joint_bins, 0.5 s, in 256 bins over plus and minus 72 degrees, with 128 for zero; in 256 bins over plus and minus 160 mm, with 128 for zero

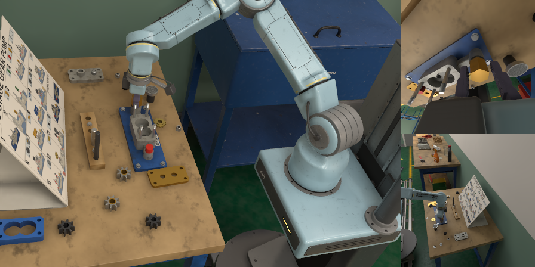R joints -110 -59 -117 98 -80 74 11, 511 -289 65, 0 0 -100, -33 -95 0, 38. Torso joints 524. Camera 821 788 1071, -32 -65 -69, -94 28 17

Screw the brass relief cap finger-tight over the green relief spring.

133 127 132 133 123 130 37 134 128
